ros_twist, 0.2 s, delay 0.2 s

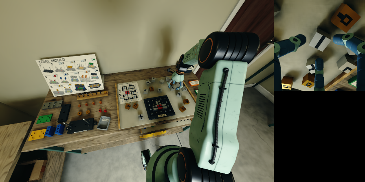R 496 -206 59, 0 1 -100, 4 -100 -1, 54, tips 0 -35 147, 31 17 147, -31 17 147. Base. Camera 44 196 682, 58 -11 -80, -18 -98 0

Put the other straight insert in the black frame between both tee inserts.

twist: {linear: {x: 0.002, y: -0.004, z: -0.010}, angular: {x: 0.00, y: 0.00, z: 0.00}}
gripper: {position: 0.054}
thumb: {thumb_x: 0.000, thumb_y: 0.000, thumb_z: 0.000}
index: {index_x: 0.000, index_y: 0.000, index_z: 0.000}
middle: {middle_x: 0.000, middle_y: 0.000, middle_z: 0.000}
cmd_vel: {linear: {x: 0.000, y: 0.000}, angular: {z: 0.00}}
